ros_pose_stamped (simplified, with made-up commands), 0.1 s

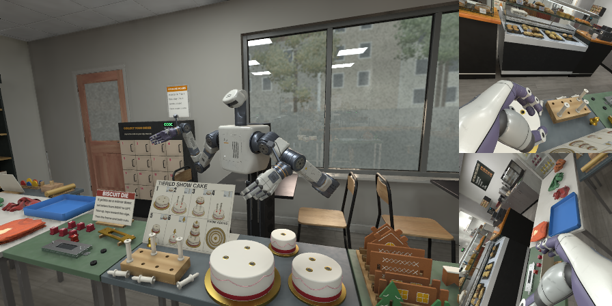R 348 -468 462, 81 57 -12, 53 -80 -28, 96, tips 15 -12 123, 21 106 124, 4 106 125, -13 107 122, -28 104 102. L 432 398 290, 33 -71 -62, -90 -44 3, 25, tips 16 -28 123, 23 -68 125, 6 -69 124, -10 -40 65, -22 -39 58. Base. Camera 1054 999 588, -66 -73 -16, -74 68 -4
right_pose: {position: {x: 0.3481, y: -0.4676, z: 0.4624}, orientation: {x: -0.737, y: -0.123, z: -0.598, w: 0.290}}
right_gripper: {position: 0.0960}
right_thumb: {thumb_x: 0.0149, thumb_y: -0.0120, thumb_z: 0.1231}
right_index: {index_x: 0.0211, index_y: 0.1056, index_z: 0.1242}
right_middle: {middle_x: 0.0039, middle_y: 0.1063, middle_z: 0.1253}
right_ring: {ring_x: -0.0125, ring_y: 0.1067, ring_z: 0.1216}
right_little: {little_x: -0.0281, little_y: 0.1044, little_z: 0.1022}
left_pose: {position: {x: 0.4320, y: 0.3977, z: 0.2902}, orientation: {x: 0.767, y: -0.471, z: 0.361, w: 0.243}}
left_gripper: {position: 0.0254}
left_thumb: {thumb_x: 0.0158, thumb_y: -0.0279, thumb_z: 0.1233}
left_index: {index_x: 0.0230, index_y: -0.0678, index_z: 0.1248}
left_middle: {middle_x: 0.0060, middle_y: -0.0687, middle_z: 0.1242}
left_ring: {ring_x: -0.0097, ring_y: -0.0403, ring_z: 0.0647}
left_little: {little_x: -0.0216, little_y: -0.0391, little_z: 0.0583}
base: {forward: 0.0000, left: 0.0000, turn_left: 0.000}

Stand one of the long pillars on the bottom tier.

right_pose: {position: {x: 0.3479, y: -0.4676, z: 0.4624}, orientation: {x: -0.737, y: -0.123, z: -0.598, w: 0.290}}
left_pose: {position: {x: 0.4755, y: 0.3713, z: 0.2648}, orientation: {x: 0.777, y: -0.470, z: 0.352, w: 0.227}}
left_gripper: {position: 0.0355}
left_thumb: {thumb_x: 0.0147, thumb_y: -0.0213, thumb_z: 0.1240}
left_index: {index_x: 0.0233, index_y: -0.0718, index_z: 0.1253}
left_middle: {middle_x: 0.0060, middle_y: -0.0723, middle_z: 0.1252}
left_ring: {ring_x: -0.0097, ring_y: -0.0405, ring_z: 0.0661}
left_little: {little_x: -0.0216, little_y: -0.0391, little_z: 0.0597}
